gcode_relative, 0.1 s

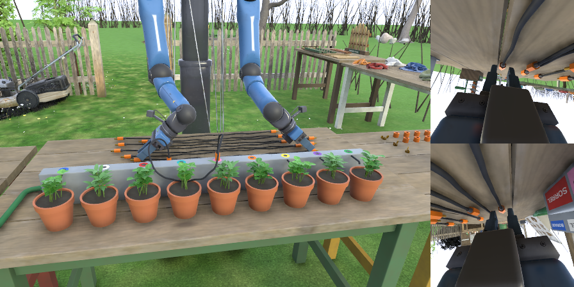R 478 -275 30, -2 -74 -67, 100 -3 1, 24. L 499 382 30, 2 74 -67, -100 3 0, 24. Base. Camera 1506 -200 518, -90 18 -40, 18 98 2

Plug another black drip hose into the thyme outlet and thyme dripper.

T1 G91 G1 X0.0 Y-2.3 Z-4.1
T2 G91 G1 X-0.3 Y2.5 Z-3.3
